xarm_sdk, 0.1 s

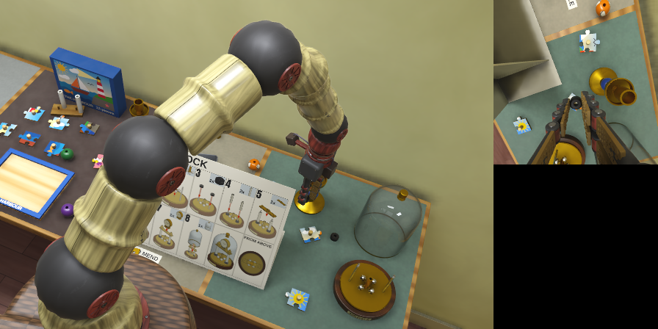R 524 -374 148, 0 1 -100, 88 -47 0, 21. Base. Camera -265 -241 1245, 61 3 -79, 15 -98 9
arm.set_servo_cartesian([523.8, -374.4, 148.0, -179.8, -0.3, 61.9])
arm.set_gripper_position(136)
base.move(0.0, 0.0, 0.0)

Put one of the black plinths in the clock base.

arm.set_servo_cartesian([492.6, -420.3, 154.1, -179.7, 0.1, 61.9])
arm.set_gripper_position(69)
